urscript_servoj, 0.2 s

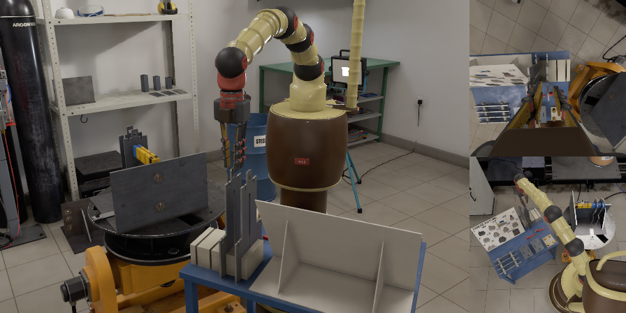R joints 11 52 10 44 0 73 3, 826 -148 1001, 0 0 -100, -23 -97 0, 24. Torso joints 225. Base. Camera 1953 131 1439, -91 -22 -34, -23 97 -1
servoj([0.1859, 0.9152, 0.1692, 0.7711, 0.0011, 1.2827, 0.0485])
rq_move(209)
set_torso([0.225])
set_base([0.000, 0.000, 0.0000])

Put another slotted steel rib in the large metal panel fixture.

servoj([0.1865, 0.9229, 0.1839, 0.7785, 0.0021, 1.2523, 0.0477])
set_base([0.000, 0.000, -0.0002])
